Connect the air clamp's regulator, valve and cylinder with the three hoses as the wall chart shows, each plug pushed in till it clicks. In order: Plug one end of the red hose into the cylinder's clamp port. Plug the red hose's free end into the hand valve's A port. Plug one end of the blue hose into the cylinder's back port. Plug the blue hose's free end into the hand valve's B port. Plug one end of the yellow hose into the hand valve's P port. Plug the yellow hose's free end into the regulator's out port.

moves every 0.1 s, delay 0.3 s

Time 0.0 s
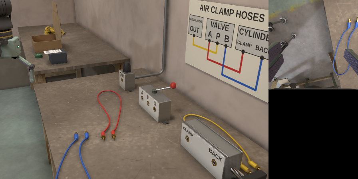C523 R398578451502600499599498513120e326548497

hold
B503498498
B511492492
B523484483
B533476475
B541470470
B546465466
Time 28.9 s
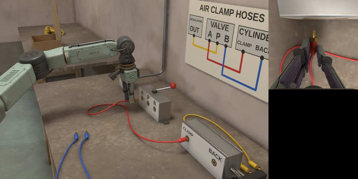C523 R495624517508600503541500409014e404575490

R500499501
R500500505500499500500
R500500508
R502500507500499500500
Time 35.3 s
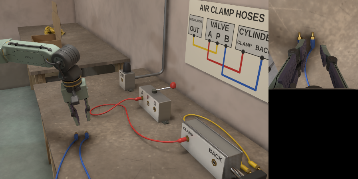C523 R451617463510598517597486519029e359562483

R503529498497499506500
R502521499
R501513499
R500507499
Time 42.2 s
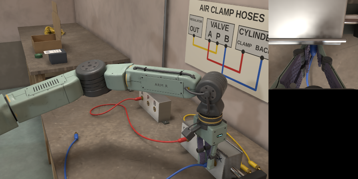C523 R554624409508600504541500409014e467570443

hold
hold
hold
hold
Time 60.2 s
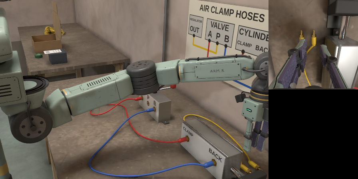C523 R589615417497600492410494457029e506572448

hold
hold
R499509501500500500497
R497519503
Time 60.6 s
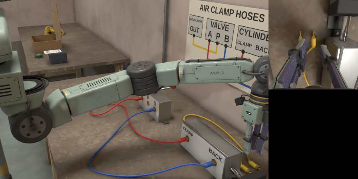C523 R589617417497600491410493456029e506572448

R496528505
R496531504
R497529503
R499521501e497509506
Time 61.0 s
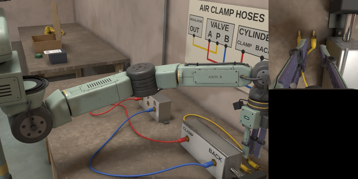C523 R588622418497600491410493456026e506575450

R500512500e499502502
R500507500
hold
hold
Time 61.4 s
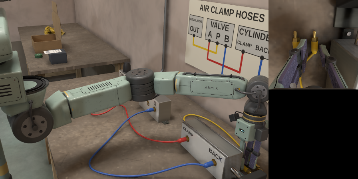C523 R587633419497600491410493456026e505581455

R500501500500500500474
hold
hold
hold
R500500500
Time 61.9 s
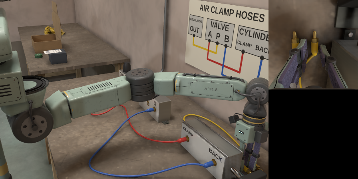C523 R588634419497600491410493456024e505581455

hold
hold
hold
hold
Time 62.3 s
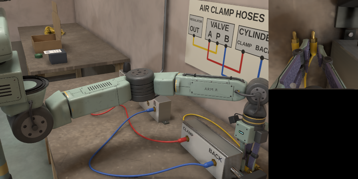C523 R587635419497600491410493456015e505581455

hold
hold
R500488500
R501475501500500499500
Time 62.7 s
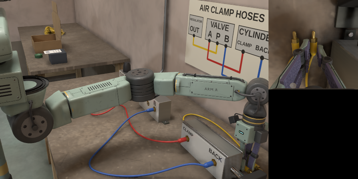C523 R587635419497600491410493456014e505581455

R502460501500500496500
R503451502500499494500e495474502
R500446502501497491500e489470509
R495446501502495489500e484471515
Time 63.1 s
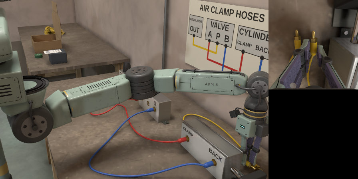C523 R588627419498600491410494456014e505579454

R484456500501491489500e478477525
R474469498500487490500e473481531
R465479496499484492500e469484533
R461487496498483494500e470488529
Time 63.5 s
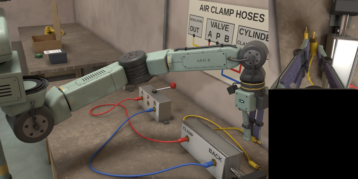C523 R587605419513599493413508451014e500567458

R459493497497482496500e470490526
R456497498496481498500e470491524
R453499501496481500500e472495522
R452501503496481501500e477508522
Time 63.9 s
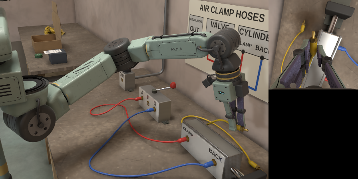C523 R571596418527596497429518432014e487560472

R453503506495481503500
R452505509495481504500
R451506512496482506500
R450507515496482506500
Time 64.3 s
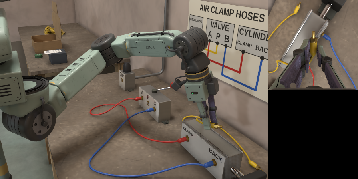C523 R551596419529596499451514414014e475558482

R451508519496482507500e464500517
R452509521497482507500e461500516
R452510525498482507500e458503516
R454510529498482506500e450499513
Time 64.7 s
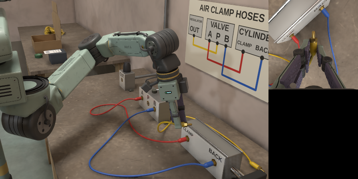C523 R530598425524597501476507403014e462560491

R457511533498483506500e446500511
R459511537499484505500e446507509
R463511541500486504500e447513507
R467511544501487503500e446516505
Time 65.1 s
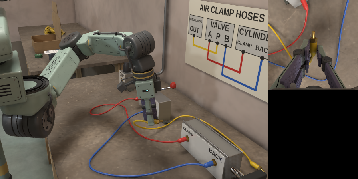C523 R510602436515599503502502400014e443560498

R472511547501488502500e450518501
R477512549501489501500e454518498
R482512551501490500500e456511494
R487512553502492500500e463506492
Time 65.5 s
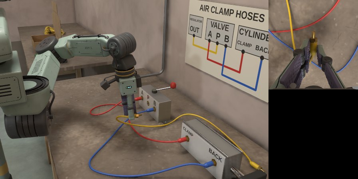C523 R495607454510599505522503403014e419565501

R494512554502493500500
R501513553502494499500
R509515552501496500500
R516516548499497501500e511509505
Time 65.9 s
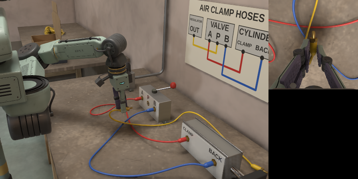C523 R488613477509599508536504407014e399571499

R523517539497498502500e521505507
R526517529497499502500
R521513517497500502500
R515508509498501502500
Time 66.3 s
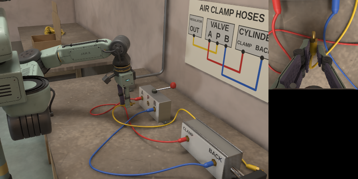C523 R492619498508600506542503409014e398577500

R509504504
R504501501500500500500
hold
R500500499
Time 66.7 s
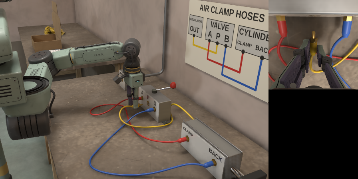C523 R499624505504600502542500409014e408579503

R501500500
R506500502
R512500504500499500500
R512500505
R509500504
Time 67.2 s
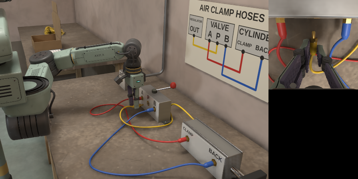C523 R500624505504600502542500409014e409579503

R507500503
R507500503
R507500503
R508501504
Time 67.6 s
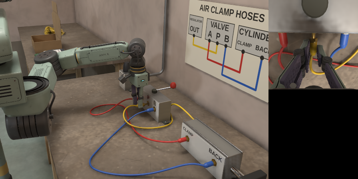C523 R505624507504600502543500410014e414579503

R510502504501500498500e504497500
R512502505e505497500
R514502506
R516503507501500497500
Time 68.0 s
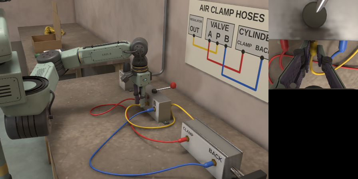C523 R507624508504600502543500410014e416579504

R514503506502500496500
R511502505502500496500
R506502503501500497500
R501501500501500499500
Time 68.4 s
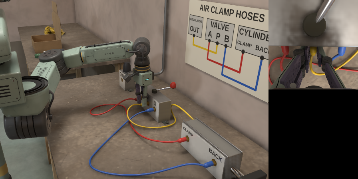C523 R509624509503600501543500409014e419578504

R500501499
R500501499
hold
hold
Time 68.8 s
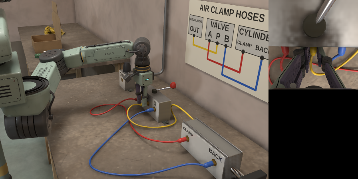C523 R509624509503600501543500410014e418578504

R500501500500500499515
hold
hold
hold
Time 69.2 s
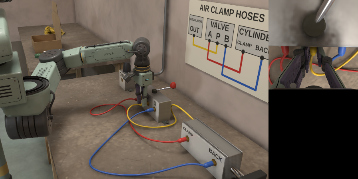C523 R509624509503600502543500410014e418578504

hold
R500500500
hold
hold
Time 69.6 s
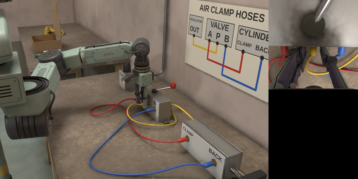C523 R509624509504600502543500410029e417579504

R499490500
R498479498500501500500
R497466490502503498500e495482497
R496459482505506496500e491480496
R497464474507509493500e487483495
R501474468508512492500
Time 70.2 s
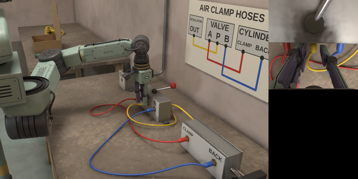C523 R508620508504600502542500409029e417577504

R506482466509513493500
R511486464508515493500
R515489464507516494500e509495500
R519491464507516496500e516491500
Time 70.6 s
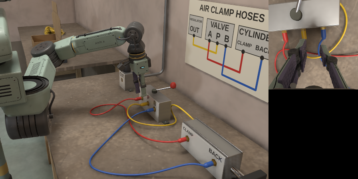C523 R507605498514598511531506405029e412570502

R524493464506517497500e524491500
R527494464505518498500e529493500
R530494465504518498500e533494499
R532494466504518499500e537494497
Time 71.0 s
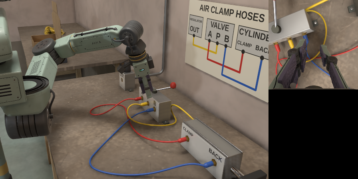C523 R513599482526595518509516402029e416566501

R535495468504518500500e540493495
R537497470504518500500e540495494
R539498472503518500500e542496491
R541499473503518501500
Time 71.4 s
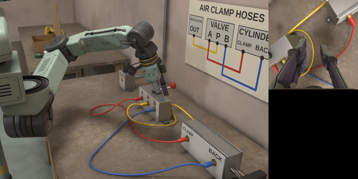C523 R526597467533593517483524404029e431563501

R544500475503518501500
R546501477503518501500
R548503479503518501500e542502482
R549504481503518502500e542502479
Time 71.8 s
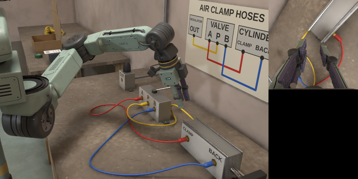C523 R543596454536593512458528414029e449561496

R550505484503517502500e542504476
R549506486502516502500e540506475
R541505490502513501500
R531504493502510501500
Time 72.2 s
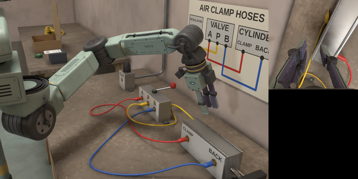C523 R563597444535593507435530430029e469562488

R517503497501505500500
hold
R500500502500500499500
hold
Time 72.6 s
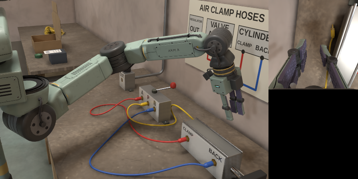C523 R581599439533594503421529446029e484564477

hold
R501503496499501503495
R502507491499502508500
R504513484499503512500
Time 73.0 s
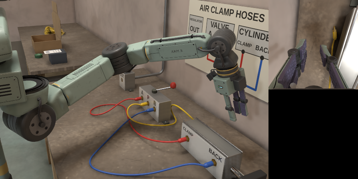C523 R583599439533594502421529447029e485565477

R505518479498503515500
R506522477497504517500
R505526479497504517500
R501535480498503514500e521515472
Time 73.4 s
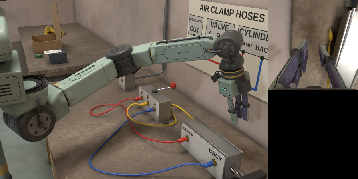C523 R584602435523597500417520449024e490566472

R498543485499502510500e513517484
R497542491499501505500
R497539496
R497530499
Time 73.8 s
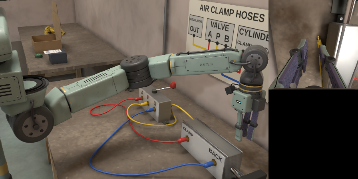C523 R585614426499600496412497453024e502571457

R498522500
R500513500
R500507500
hold
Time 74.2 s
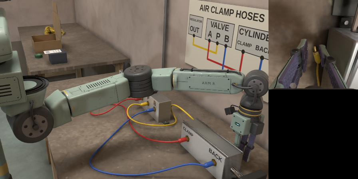C523 R584629423494600495412493454024e503580458

R500500500
hold
hold
R502500502500499500500
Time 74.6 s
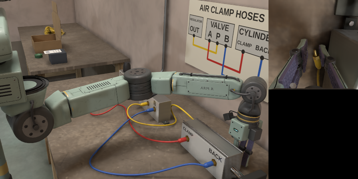C523 R584634423495600495412493454024e503582458

R505500504500497499500
R508500507501494499500
R510500510501491498500
R512500512500488498500
R512501513500486497500e501496499
